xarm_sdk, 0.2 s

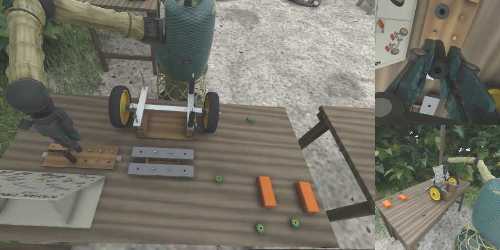R 787 -484 176, 0 0 -100, -99 10 0, 19. Base. Camera 1142 -130 768, -57 11 -82, 9 99 8
arm.set_servo_cartesian([786.5, -484.5, 175.8, -179.9, 0.1, -95.8])
arm.set_gripper_position(140)
base.move(0.0, 0.0, 0.0)

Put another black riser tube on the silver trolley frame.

arm.set_servo_cartesian([758.2, -462.2, 210.2, -180.1, 0.1, -95.8])
arm.set_gripper_position(73)
base.move(0.1, 0.0, 0.0)
